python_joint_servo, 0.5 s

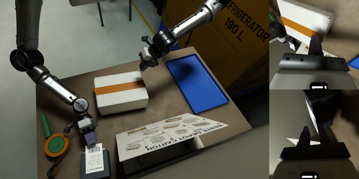R joints 31 32 -61 75 -47 -33 16, 640 -230 89, 96 7 -25, -26 4 -97, 28. L joints 72 46 -100 120 79 -50 64, 394 103 208, -6 -47 -88, 11 87 -47, 0. Torso joints 480. Base. Camera 820 -102 808, -46 18 -87, 33 94 2
right.servo_j([0.540, 0.559, -1.065, 1.312, -0.828, -0.570, 0.279])
right.gripper.move(0.028)
left.servo_j([1.263, 0.807, -1.750, 2.089, 1.384, -0.879, 1.125])
left.gripper.move(0.000)
torso.move(0.480)
base.move(0.000, 0.000, 0.000)

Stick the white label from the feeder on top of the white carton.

right.servo_j([0.561, 0.525, -1.057, 1.243, -0.850, -0.535, 0.299])
right.gripper.move(0.000)
